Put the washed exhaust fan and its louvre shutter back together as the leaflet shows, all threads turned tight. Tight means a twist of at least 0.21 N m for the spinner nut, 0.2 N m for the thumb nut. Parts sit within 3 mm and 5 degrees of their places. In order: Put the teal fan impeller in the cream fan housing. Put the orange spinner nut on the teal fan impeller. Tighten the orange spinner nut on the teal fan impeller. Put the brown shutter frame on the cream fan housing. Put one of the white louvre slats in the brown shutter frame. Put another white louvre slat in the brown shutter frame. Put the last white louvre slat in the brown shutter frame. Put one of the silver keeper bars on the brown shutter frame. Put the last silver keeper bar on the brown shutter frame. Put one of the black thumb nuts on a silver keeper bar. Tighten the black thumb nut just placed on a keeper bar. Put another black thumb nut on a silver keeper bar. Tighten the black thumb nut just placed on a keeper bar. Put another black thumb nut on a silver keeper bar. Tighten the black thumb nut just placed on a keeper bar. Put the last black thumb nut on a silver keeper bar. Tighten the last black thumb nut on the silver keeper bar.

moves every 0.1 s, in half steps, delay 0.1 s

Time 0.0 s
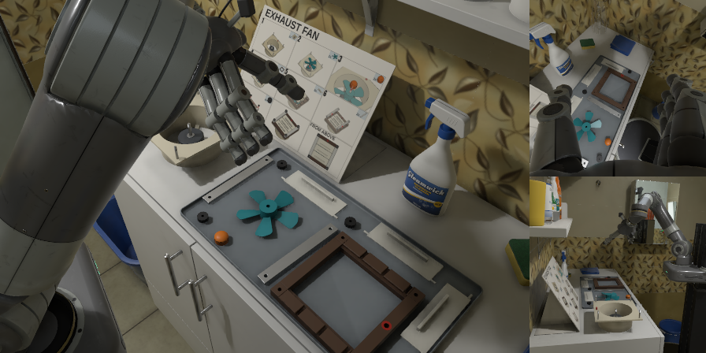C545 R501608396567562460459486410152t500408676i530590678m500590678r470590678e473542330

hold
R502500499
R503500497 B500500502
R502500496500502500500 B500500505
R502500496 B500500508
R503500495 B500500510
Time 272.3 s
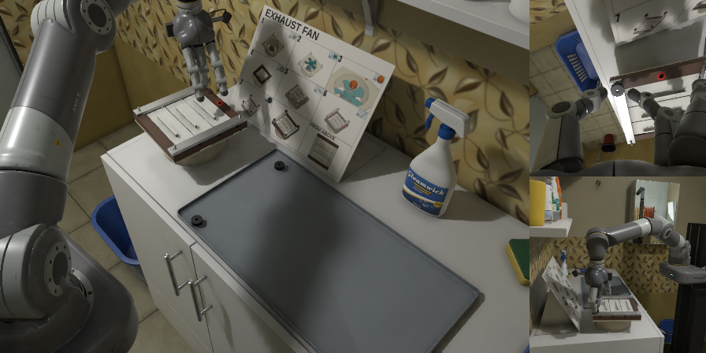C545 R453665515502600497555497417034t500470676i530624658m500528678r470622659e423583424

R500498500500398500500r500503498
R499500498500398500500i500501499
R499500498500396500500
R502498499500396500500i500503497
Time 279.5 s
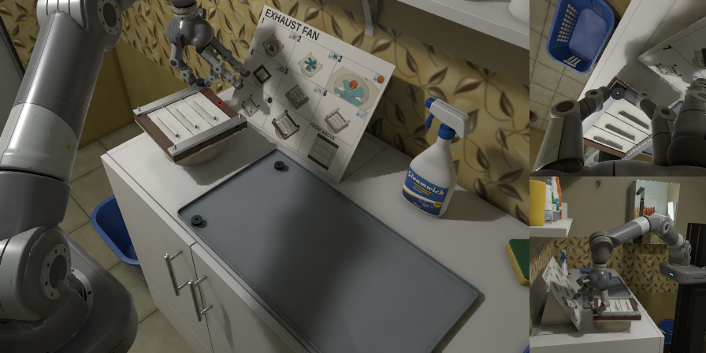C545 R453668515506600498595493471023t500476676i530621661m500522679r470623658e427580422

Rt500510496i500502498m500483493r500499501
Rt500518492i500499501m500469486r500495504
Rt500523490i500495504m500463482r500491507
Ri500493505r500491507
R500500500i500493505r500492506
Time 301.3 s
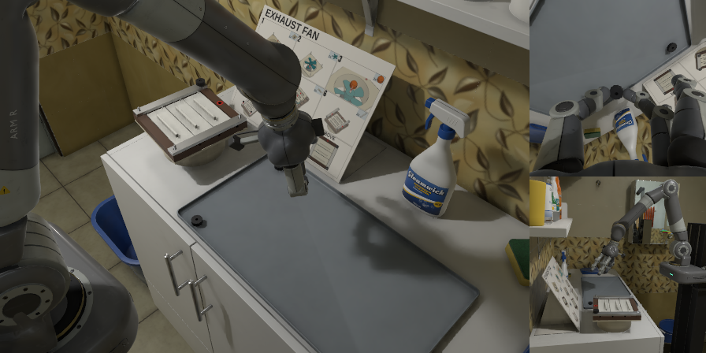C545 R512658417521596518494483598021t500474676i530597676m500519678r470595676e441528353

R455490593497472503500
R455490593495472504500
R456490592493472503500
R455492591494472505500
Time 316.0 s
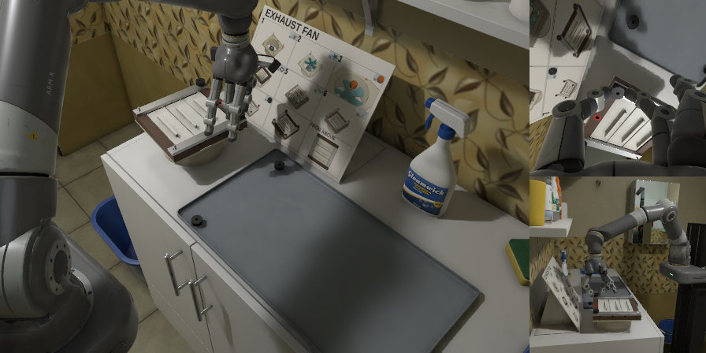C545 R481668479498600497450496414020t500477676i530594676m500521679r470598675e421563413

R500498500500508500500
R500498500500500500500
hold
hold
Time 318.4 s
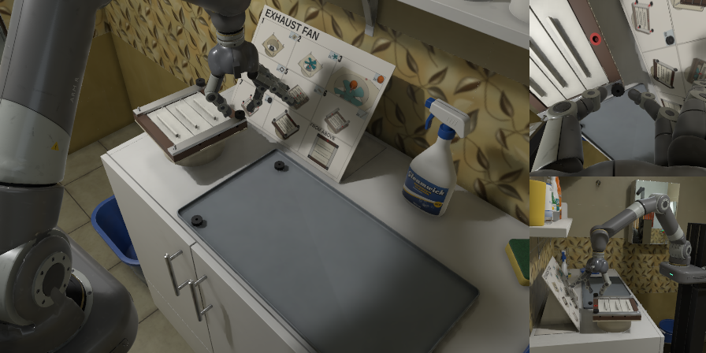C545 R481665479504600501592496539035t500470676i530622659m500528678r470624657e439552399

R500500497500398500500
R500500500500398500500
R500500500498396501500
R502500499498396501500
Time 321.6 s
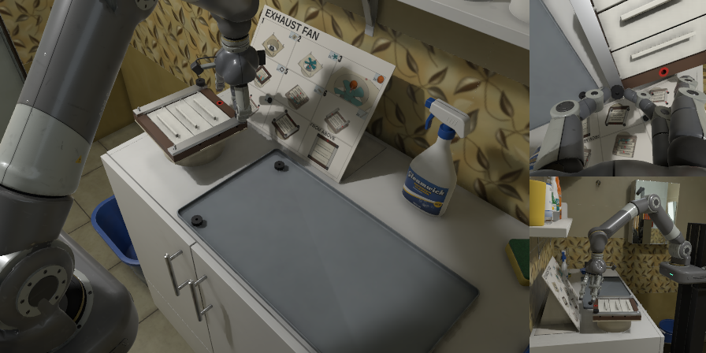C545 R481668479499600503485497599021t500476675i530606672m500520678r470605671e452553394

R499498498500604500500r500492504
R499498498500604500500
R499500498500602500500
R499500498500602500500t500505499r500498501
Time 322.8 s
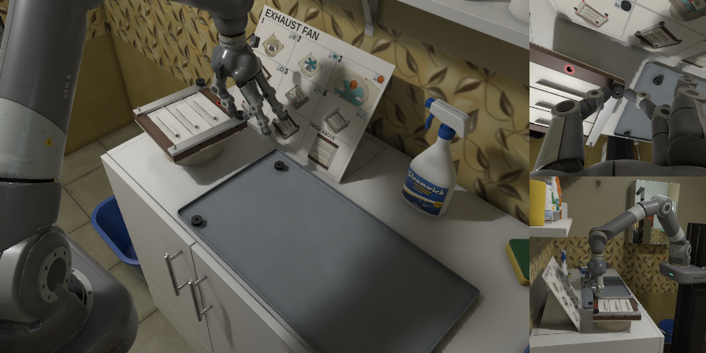C545 R481668479502600498573497431021t500477676i530606672m500521678r470595676e430556406

R500500500499602498500
R500500500499602498500
R500500500502602499500
R500500500502602499500
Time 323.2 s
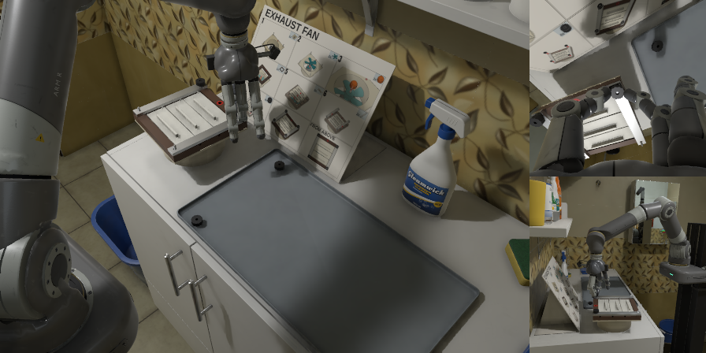C545 R481668479500600496512496401021t500477676i530605672m500520678r470595676e426559409

R500498500500602500500
R500500500498600501500
R500500500500570500500
R500498500500528500500
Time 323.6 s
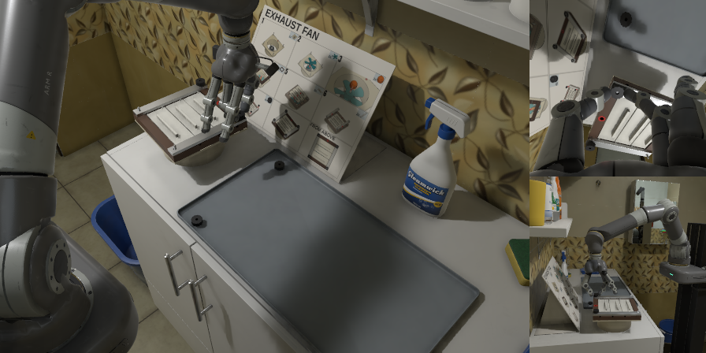C545 R481668479498600498438497421021t500476676i530605672m500520678r470595676e420564413

R500498500
R501500502500500500500
hold
Rt500504498
R500498500t500502499i500501499m500496499
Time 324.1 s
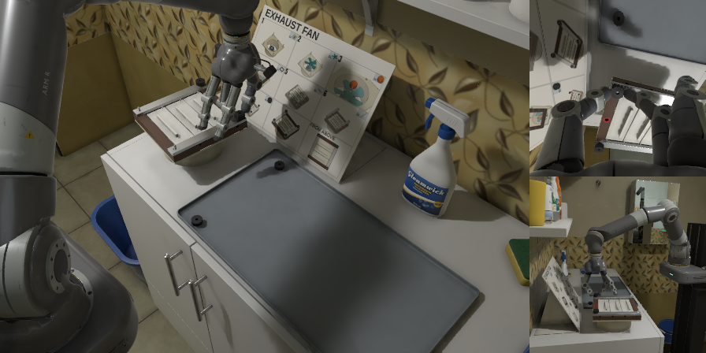C545 R481668479498600497436497423021t500477676i530605672m500521678r470595676e420564413

R500496500t500499500i500501500m500501500
R500494500t500498500i500501500m500502500
R500492500t500497500m500503500
R500492500499492498500t500495500m500504500
R502492499499480498500t500495500i500507495m500506500r500511494
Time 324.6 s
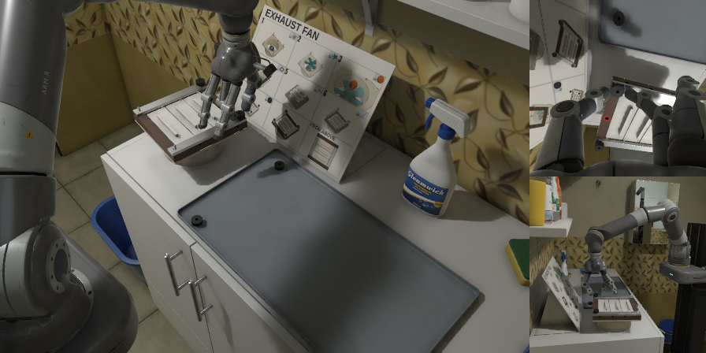C545 R481666479498600498436497423024t500475676i530606672m500522678r470595676e419563413

R500494500500450500500r500517491
R500498500500416500500i500514490r500520488
R500498500500400500500i500510492r500516489
R500500500500396500500r500512490
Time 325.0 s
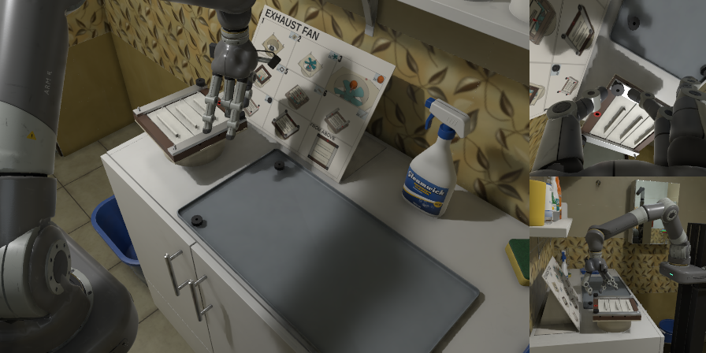C545 R481665479500600497480497402034t500470676i530612667m500528678r470612667e423560410

R500500500500396500500i500505496r500510492
R499500498498396501500i500506495
R499498498498396501500
R500498500500396500500
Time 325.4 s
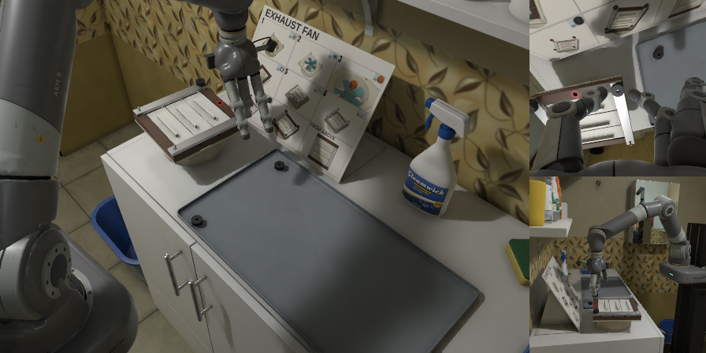C545 R481665479502600497548496412035t500470676i530615665m500528678r470624658e427557407

R500500500500396500500i500505496
R499500498500396500500
R500500497501396502500i500505496
R502498499501396502500i500505496
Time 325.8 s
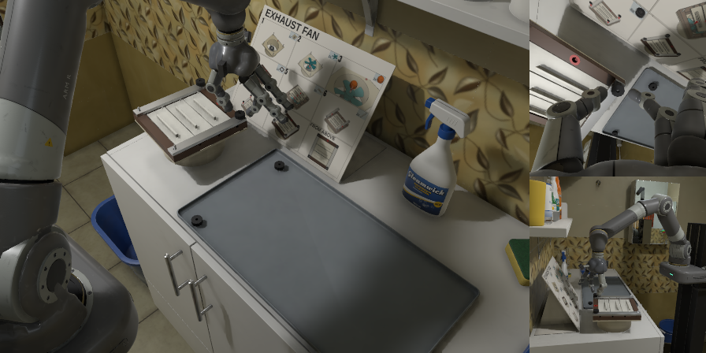C545 R481665479504600499599496484035t500470676i530619662m500528678r470625657e435553402

R502500499498396501500i500505495
R500500500498396501500i500504496
R500498500500398500500i500504496
R500498497500398500500
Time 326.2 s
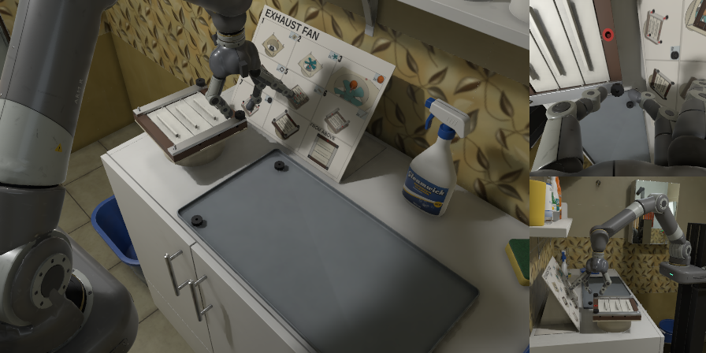C545 R481665479503600501586497552035t500470676i530621660m500528678r470624657e440552399

R500500497500396500500
R500502500500396500500
R501500502498396501500
R502500499498396501500
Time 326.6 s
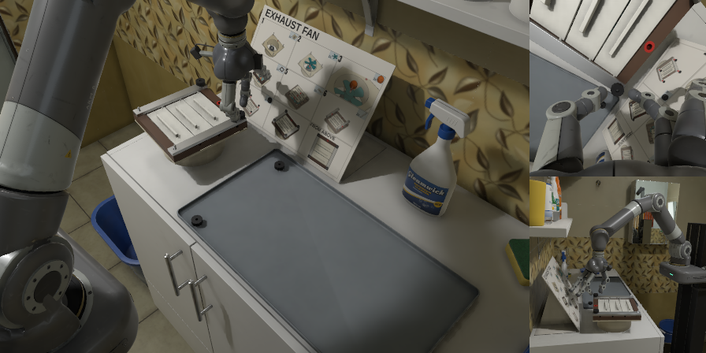C545 R481665479501600504513496599035t500470676i530621660m500528678r470624657e449551395

R502500499500398500500
R500500500500400500500i500505496
R501500502500402500500
R501500502498402501500
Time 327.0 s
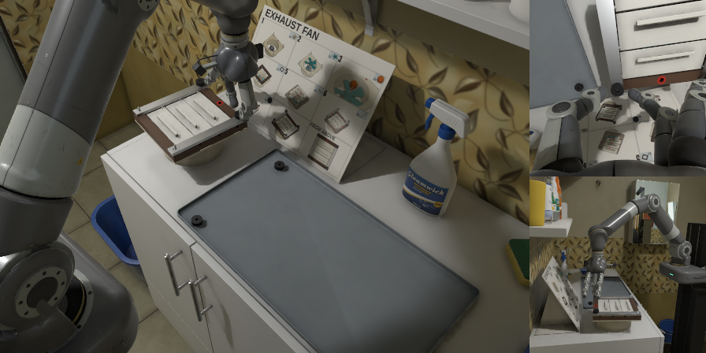C545 R481665479498600503439497579035t500470676i530623659m500528678r470624657e455553392

R500500500498400501500i500501499
R500500500500402500500
R500500500500400500500
R500500500500398500500
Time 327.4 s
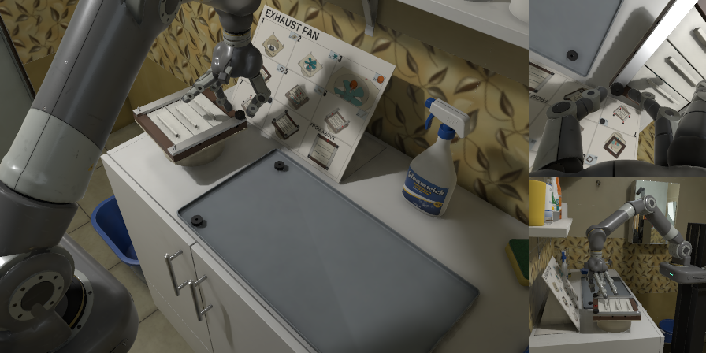C545 R481665479497600501401497514035t500470676i530625656m500528678r470624657e461556391

R501504502500410500500
R501508502500438500500
R500510500500462500500t500505500m500494500
R500508500500478500500
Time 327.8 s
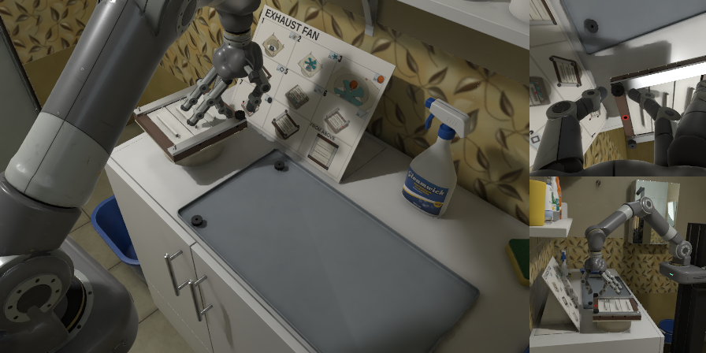C545 R481666479497600499409497460035t500470676i530625656m500528678r470624657e464558391

R500506500500488500500t500505500m500494500
Rt500505500m500494500
R500500500500520500500t500505500m500495500
R500500497500560500500t500501500m500498499
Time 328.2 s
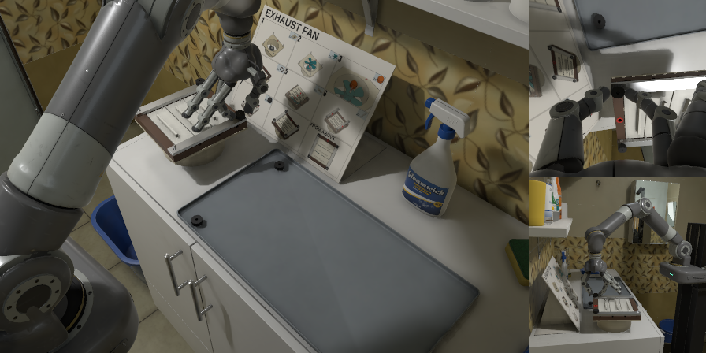C545 R481667479497600498413497451023t500476676i530625657m500522679r470624657e465558392

R502500499500588500500t500502499i500497502m500494498r500499501
R500500500500598500500t500505498i500493506m500490496r500494505
R499500498500600500500i500493506r500492507
R500500500500598500500t500506498i500492506m500490497r500492507
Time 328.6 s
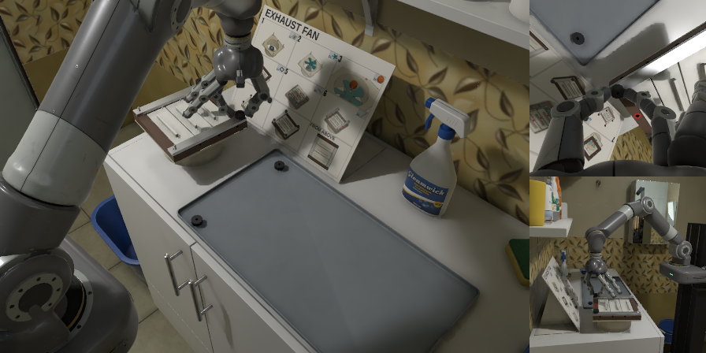C545 R481668479497600500401497515021t500477676i530621660m500521678r470622660e460556392

R500500500500598500500i500492506r500492506
R499500498500598500500i500492506r500492506
R499500498500598500500i500492505r500493505
R500500500500600500500i500492505r500492505
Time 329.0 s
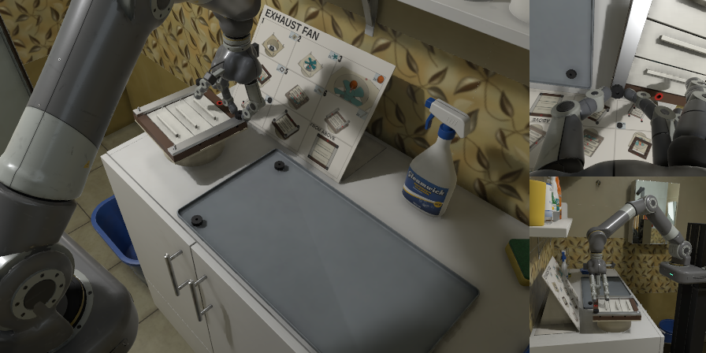C545 R481668479498600502439497579020t500477676i530612667m500520678r470612667e455553394

R500500500502600499500i500492505r500495503
R499500498502598499500i500492505r500496502
R499498498500598500500i500492505r500495502
R500500500500598500500
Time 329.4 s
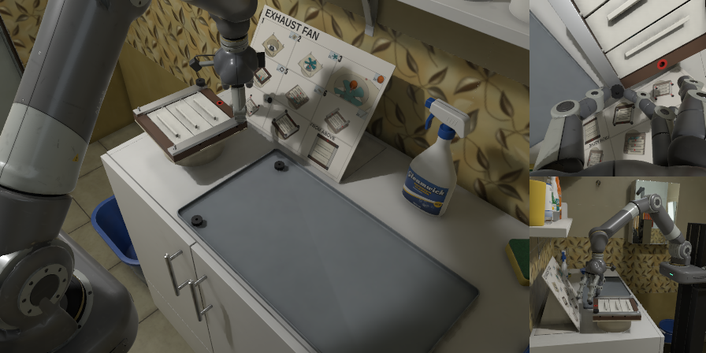C545 R481668479501600504511496599020t500477676i530602673m500520678r470605671e448552396

R500500500500598500500r500494503
R497498500500598500500i500499500r500493503
R498500501500598500500
R498500501500598500500
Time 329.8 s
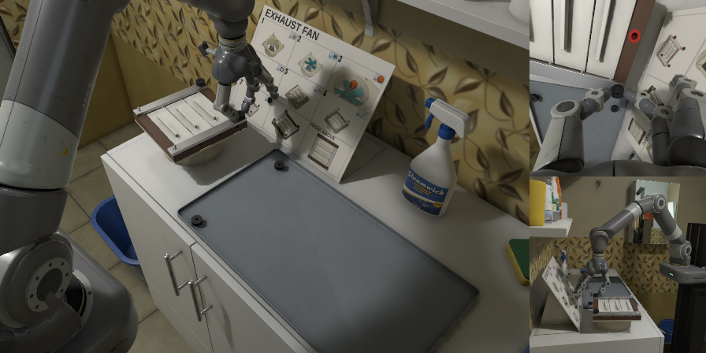C545 R481667479502600502570497572020t500477676i530598675m500520678r470599674e443552398

R498500501502600499500i500498501r500498501
R500500500502598499500
R500500500500598500500
R498500501500598500500
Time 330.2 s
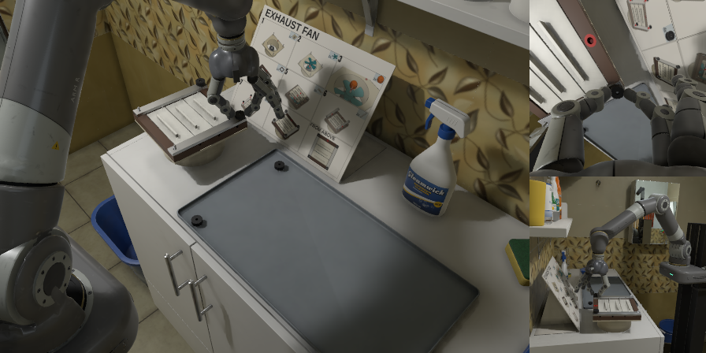C545 R481667479504600500600496504020t500477676i530597676m500520678r470595676e436553402

R498500501500580500500
R500500500500540500500
R500500500
hold
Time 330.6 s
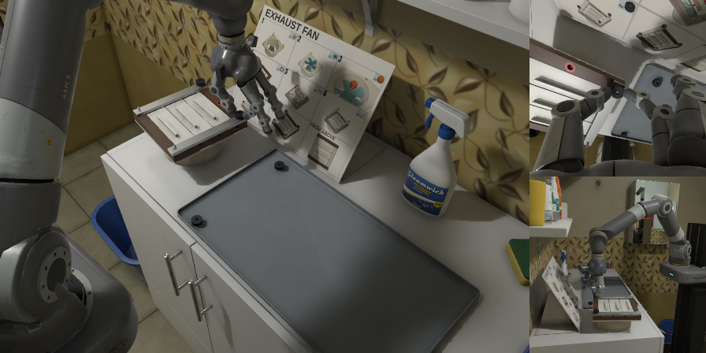C545 R481668479503600498587497450020t500477676i530596676m500521678r470595676e432555405

hold
Rt500503499m500495498
Rt500501500m500499500
Rt500499500m500501500
Rt500497500m500502500
Rt500496500m500503500
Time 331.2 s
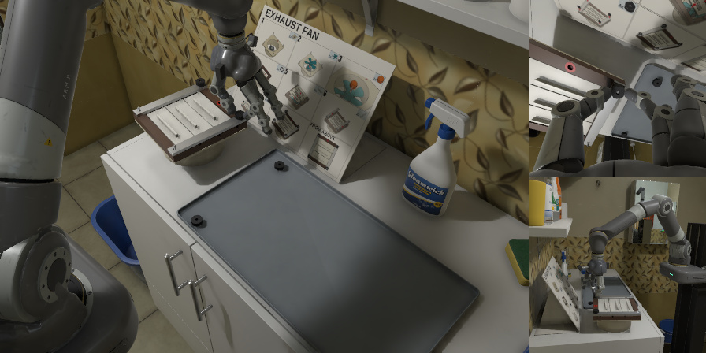C545 R481667479503600498587496451023t500476676i530596676m500523679r470595676e432555405

R500500500t500495500m500504500
Rt500497500
Ri500514492r500514492
Ri500520488m500501499r500520489
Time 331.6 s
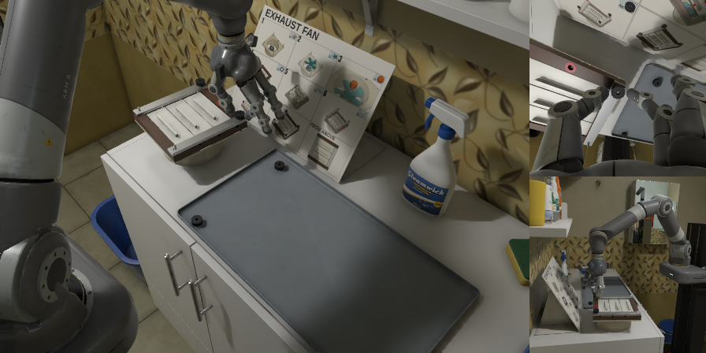C545 R481668479503600498587496451031t500472676i530596676m500526679r470595676e432555405

Ri500522486r500522487
R500500500499496498500i500516489r500517488
R500502500499488498500t500499500i500510492r500511491
R500502500500482497500i500506495r500507494
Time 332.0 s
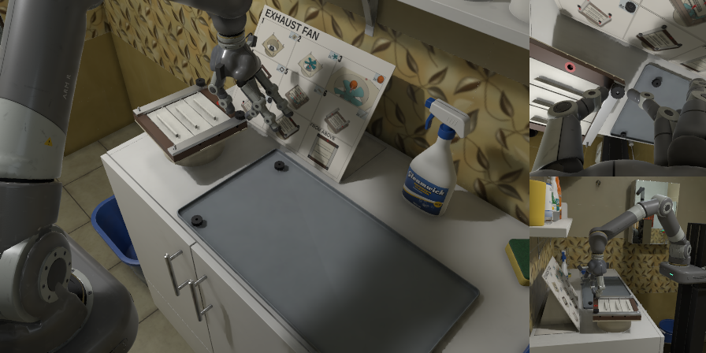C545 R481668479504600498588496453031t500472676i530620661m500526678r470619662e432555405

R499502498499478496500i500503497
R497502500497480497500i500504496r500502498
R498504501499484498500i500503497
R502502499499490498500r500501499
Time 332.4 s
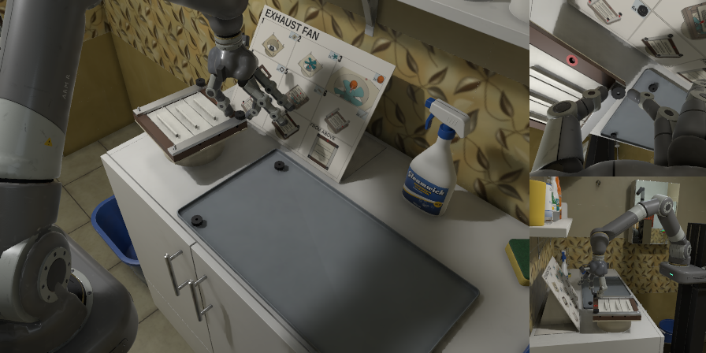C545 R481668479506600498595493468032t500471676i530622660m500527678r470624657e431555405

Ri500504496
hold
Rt500503500i500503497m500497500
Rt500505500m500496500
R500500500m500496500
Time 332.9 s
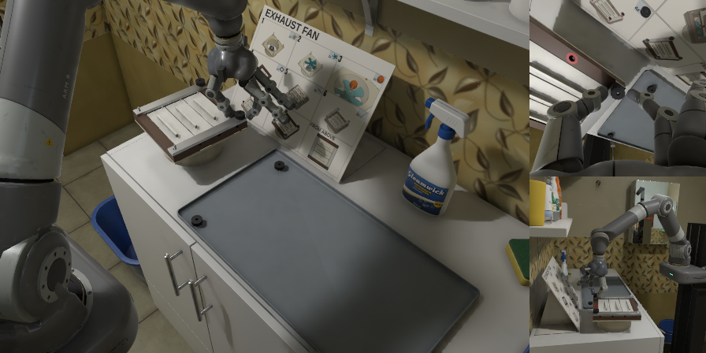C545 R481668479507600497595493470030t500472676i530621660m500525678r470625657e431555404

Rt500505500m500496500
Rt500505500m500496500
Rt500505500m500501500
Rt500507497i500502498m500489496r500498502
Rt500515494i500499501m500476490r500495505
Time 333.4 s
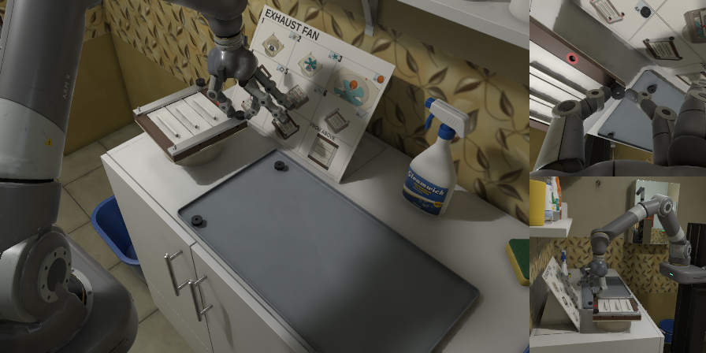C545 R481668479507600497595493469022t500478676i530621660m500523678r470624657e431555405

Rt500522490i500495504m500464483r500493506
R500500500i500493506r500492506
R500502500t500522490i500492506m500465483r500492506
R500502500500512500500i500493505r500492506
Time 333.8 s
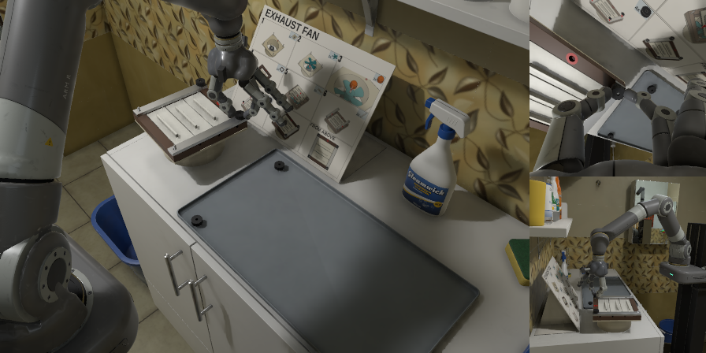C545 R481669479507600497595493469018t500479675i530614666m500521677r470616664e431555405

R500502500500526500500i500495504r500492505
R500502500500532500500r500492505
R500500500500534500500r500492505
R500500500500534500500i500499500r500492505
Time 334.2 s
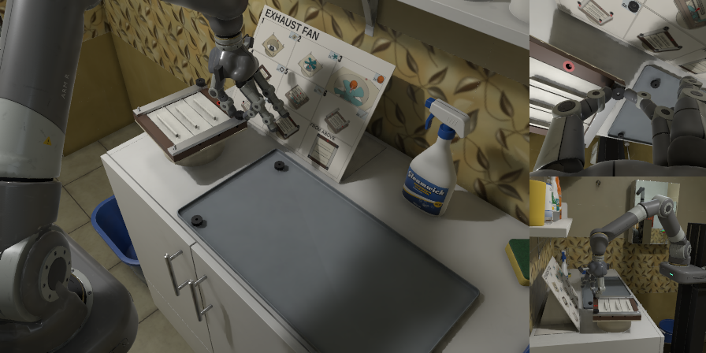C545 R481669479506600496586493449018t500479675i530608670m500521677r470607670e430556406

R500502500500534500500r500492505
R500500500500536500500i500498501r500493504
R500500500500536500500i500495503
R500502500502534499500i500494503r500497501
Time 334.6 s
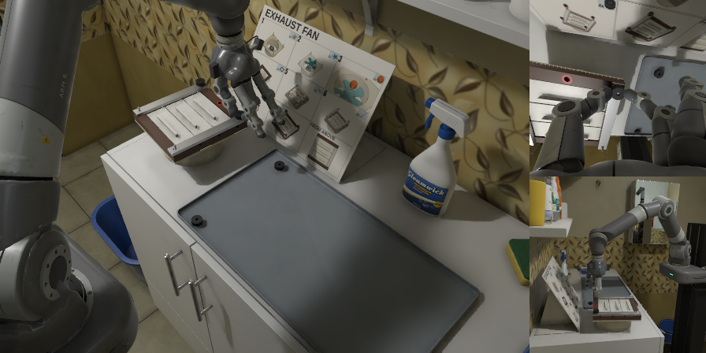C545 R481669479505600495569493428018t500479675i530606671m500521677r470598675e428558408

R500500500502534499500
R500500500500534500500
R500502500500534500500i500496502r500498501
R500500500500534500500
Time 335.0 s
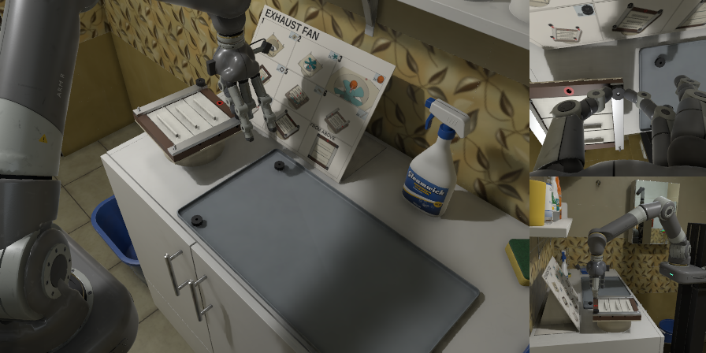C545 R481669479504600494548493413018t500479675i530600674m500521677r470596676e427559409

R502500499500534500500i500495502
R500502500500534500500
R500500500500534500500
R500500500500522500500
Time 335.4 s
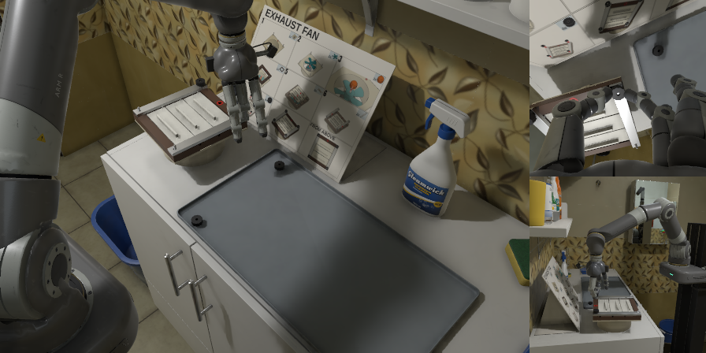C545 R481669479502600493525493403018t500479675i530595676m500521677r470595677e425561411

hold
hold
R502500499500516500500
R502500499500530500500
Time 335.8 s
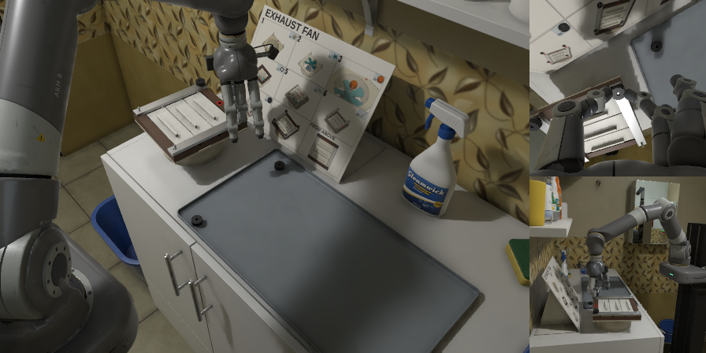C545 R481669479502600493521493402018t500479675i530595676m500521677r470595677e425561411

R502500499500536500500
R502500499500534500500
R500500500500522500500
hold
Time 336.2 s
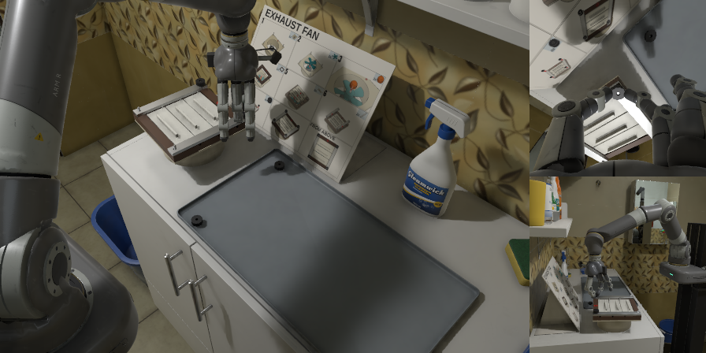C545 R481669479500600493496493400018t500479675i530595676m500521677r470595677e424563412

hold
Rt500516494i500499500m500473489
Rt500506498i500499500m500490497
Rt500499500i500501500m500501500
Rt500498500i500501500m500502500
Rt500497500m500503500
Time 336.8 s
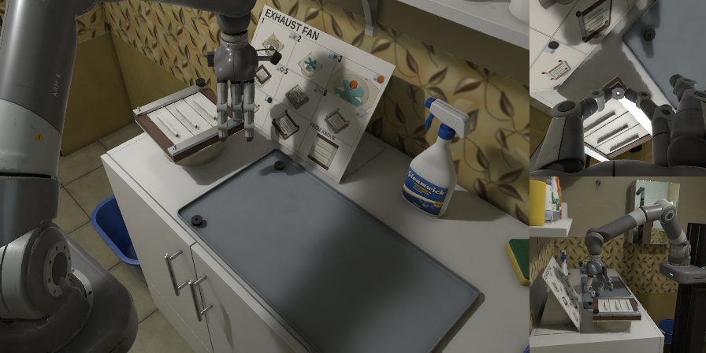C545 R481669479500600493496493400022t500477675i530595676m500523678r470595677e424563412

R502502499t500497500m500502500
Rm500502500
Rm500501500
Rt500498500i500511494r500511494
Rt500498500i500517491m500501500r500517491
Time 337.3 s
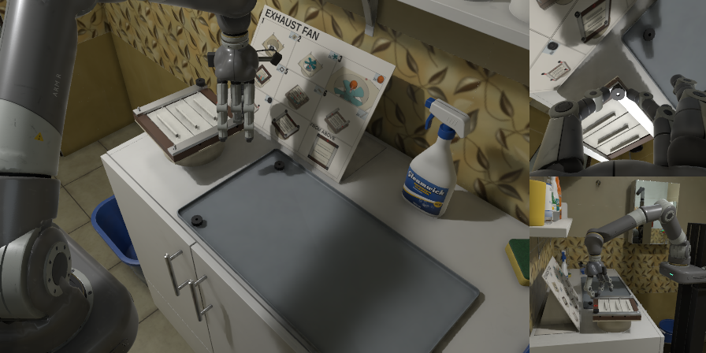C545 R481669479500600493495493400028t500474675i530596676m500525678r470595676e424563412

R500498500500498500500t500496500i500517490m500503500r500519489
R500498500500486500500i500516489r500516489
R500500500501472502500i500513490r500512490
R499500498501466502500i500511492r500510492
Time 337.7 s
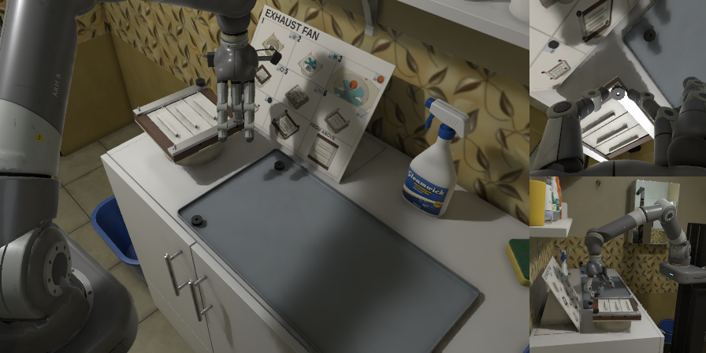C545 R481669479500600493503493400033t500471676i530616664m500528678r470615665e425562412

R499498498503464500500r500507494
R500498500502464499500i500503498
R500498500500464500500
R500498500500464500500r500501499
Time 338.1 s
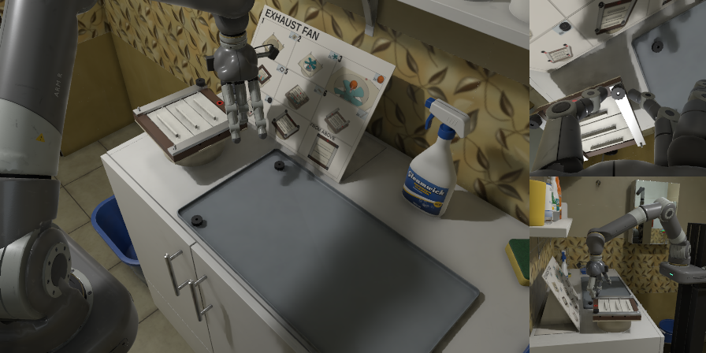C545 R481669479502600494530494405034t500470676i530623658m500528678r470624658e426560410

R499498498500462500500
R500498497500464500500
R500500500500464500500
R500500500500464500500
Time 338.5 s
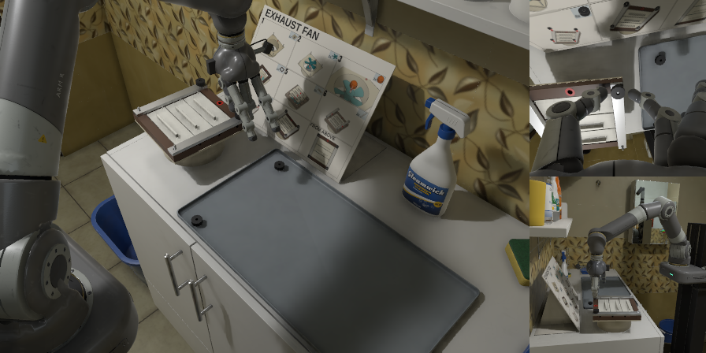C545 R481668479503600495553494415034t500470676i530624657m500528678r470624657e427559408

R497498500500464500500
R500498500500464500500
R502500499500464500500
R502500499500464500500
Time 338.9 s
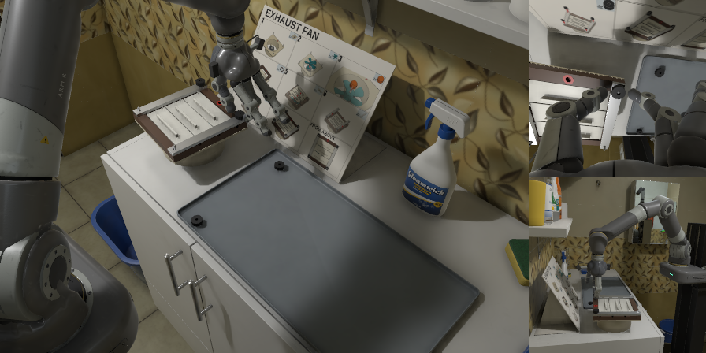C545 R481668479505600496577494436034t500470676i530624657m500528678r470624657e429557406

R497498500500464500500
R500498500499466498500
R500498500499470498500
R500498500500476500500
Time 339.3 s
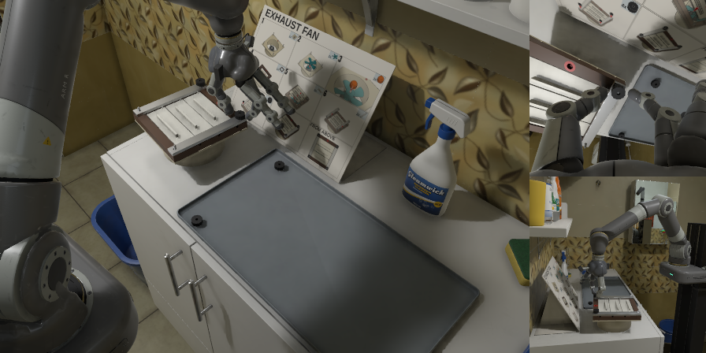C545 R481668479506600497590493457034t500470676i530624657m500528678r470624657e430555405

R499500498500482500500
R500500500500490500500
R500500500
hold
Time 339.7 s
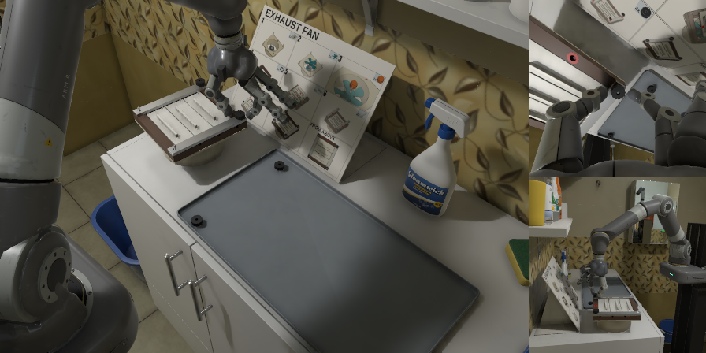C545 R481668479507600498595493470034t500470676i530624657m500528678r470624657e431555404

hold
R502502499
R502506499t500503500m500496500
Rt500504500m500495500
Rt500504500
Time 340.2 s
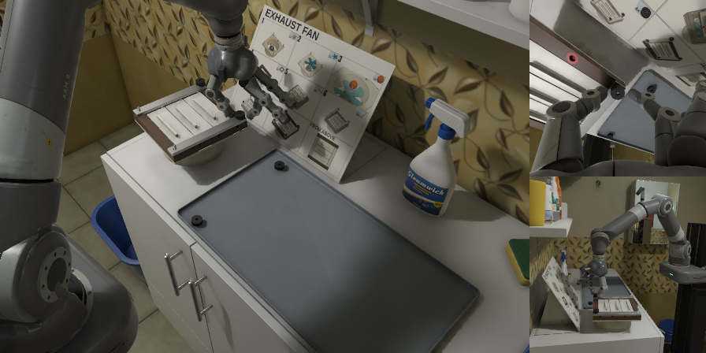C545 R481668479507600498595493470034t500470676i530624657m500528678r470624657e431555404

Rt500504500m500495500
Rt500504500m500495500
Rt500504500m500495500
Rt500504500m500501500
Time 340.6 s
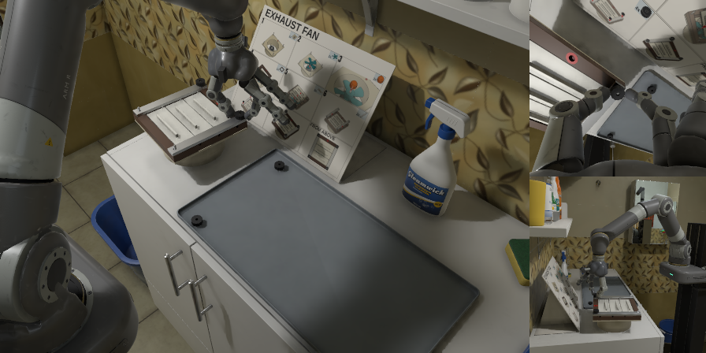C545 R481669479507600498595493470022t500476676i530624657m500522679r470624657e431555404

Rt500507497i500498502m500487495r500498502
Rt500515494i500493506m500474489r500495505
Rt500522490m500463482r500493506
Ri500492506m500465483r500492506
R499500498t500522491i500492506m500465483r500492506
